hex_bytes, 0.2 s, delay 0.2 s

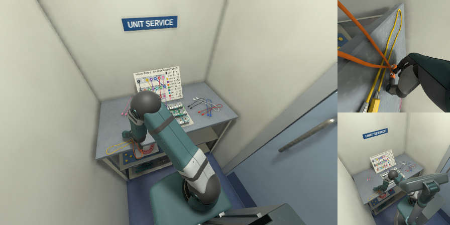R -288 737 476, -2 72 69, -100 0 -3, 7, tips 17 31 106, 18 63 108, 7 43 74. Base. Head -19 47. Camera 740, 0 73 68, 100 0 0

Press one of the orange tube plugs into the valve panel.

800800800800800800FC880D8098018027F1800800800800800800800800800
